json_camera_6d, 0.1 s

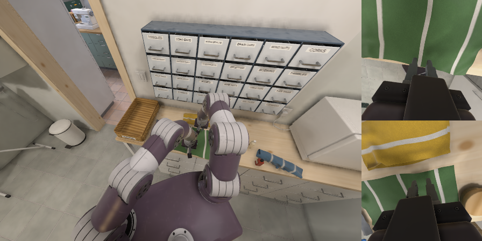R 153 63 944, 6 43 90, 97 18 -15, 24. L 58 192 846, 3 50 86, 98 17 -14, 24. Base. Head -20 52. Camera 828, 0 -62 -78
{"right": {"position": [0.153, 0.063, 0.944], "rotation": [0.224, -0.886, 0.406, 0.973, 0.178, -0.148], "gripper": 0.024}, "left": {"position": [0.058, 0.192, 0.846], "rotation": [0.219, -0.847, 0.485, 0.975, 0.175, -0.136], "gripper": 0.024}, "base": [0.000, 0.000, 0.000], "head": [-0.350, 0.899]}

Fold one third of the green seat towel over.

{"right": {"position": [0.147, 0.065, 0.959], "rotation": [0.216, -0.894, 0.392, 0.975, 0.175, -0.139], "gripper": 0.030}, "left": {"position": [0.085, 0.207, 0.850], "rotation": [0.220, -0.853, 0.474, 0.975, 0.174, -0.140], "gripper": 0.030}, "base": [0.000, 0.000, 0.000], "head": [-0.350, 0.899]}
